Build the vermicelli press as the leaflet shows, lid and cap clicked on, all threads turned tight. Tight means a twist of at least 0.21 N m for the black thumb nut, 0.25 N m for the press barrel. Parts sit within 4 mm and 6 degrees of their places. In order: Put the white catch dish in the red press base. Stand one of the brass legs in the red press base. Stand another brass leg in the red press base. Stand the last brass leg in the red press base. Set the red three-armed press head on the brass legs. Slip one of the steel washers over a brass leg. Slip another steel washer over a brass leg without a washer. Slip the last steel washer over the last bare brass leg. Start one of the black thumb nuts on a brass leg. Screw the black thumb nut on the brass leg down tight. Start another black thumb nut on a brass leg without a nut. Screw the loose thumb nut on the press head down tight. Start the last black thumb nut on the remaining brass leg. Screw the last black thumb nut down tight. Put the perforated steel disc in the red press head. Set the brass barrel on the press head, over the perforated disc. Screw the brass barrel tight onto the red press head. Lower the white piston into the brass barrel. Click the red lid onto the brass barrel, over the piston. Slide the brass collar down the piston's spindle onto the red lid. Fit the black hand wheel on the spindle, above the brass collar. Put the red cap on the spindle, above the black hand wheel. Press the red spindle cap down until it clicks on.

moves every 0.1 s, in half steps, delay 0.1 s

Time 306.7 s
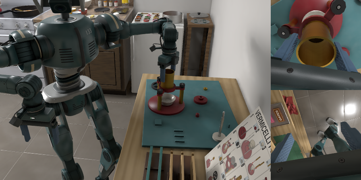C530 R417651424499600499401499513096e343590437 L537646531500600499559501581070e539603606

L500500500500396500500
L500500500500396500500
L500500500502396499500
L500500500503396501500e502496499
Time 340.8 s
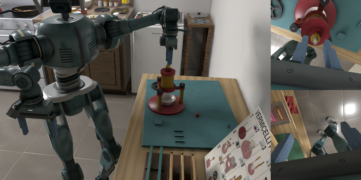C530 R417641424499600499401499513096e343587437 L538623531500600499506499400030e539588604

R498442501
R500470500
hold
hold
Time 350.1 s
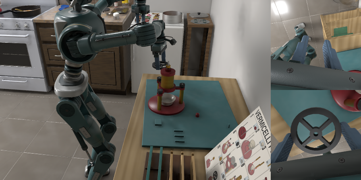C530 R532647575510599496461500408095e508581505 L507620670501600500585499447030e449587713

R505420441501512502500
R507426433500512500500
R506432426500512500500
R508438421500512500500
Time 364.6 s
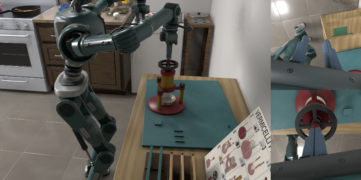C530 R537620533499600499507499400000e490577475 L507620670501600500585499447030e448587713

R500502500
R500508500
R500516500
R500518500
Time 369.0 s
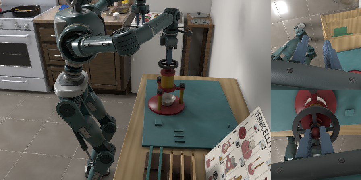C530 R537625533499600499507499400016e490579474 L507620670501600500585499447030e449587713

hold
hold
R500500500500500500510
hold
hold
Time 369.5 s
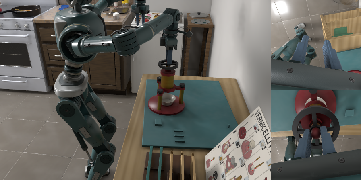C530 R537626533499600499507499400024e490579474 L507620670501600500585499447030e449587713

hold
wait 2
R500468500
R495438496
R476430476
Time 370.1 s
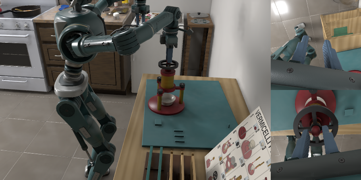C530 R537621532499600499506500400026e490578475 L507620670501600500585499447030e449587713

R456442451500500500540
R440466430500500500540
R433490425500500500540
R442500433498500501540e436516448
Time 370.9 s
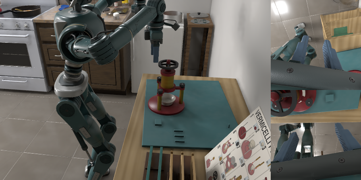C530 R519611512500600500507500400079e471580459 L507620669501600500585499447030e449587713

hold
hold
hold
hold
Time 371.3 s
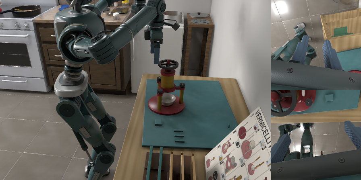C530 R519611512499600499507499400110e471580459 L507620670501600500585499447030e449587713

hold
hold
hold
hold
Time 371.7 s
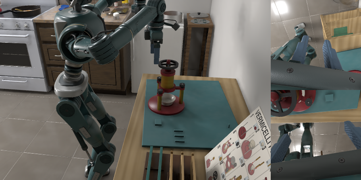C530 R519611512499600499507499400110e471580459 L507620670501600500585499447030e449587713

hold
hold
hold
hold
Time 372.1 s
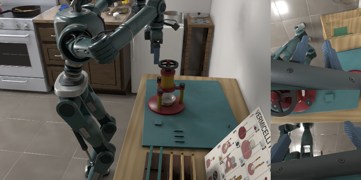C530 R519611512499600499507499400110e471580459 L507620670501600500585499447030e449587713

done
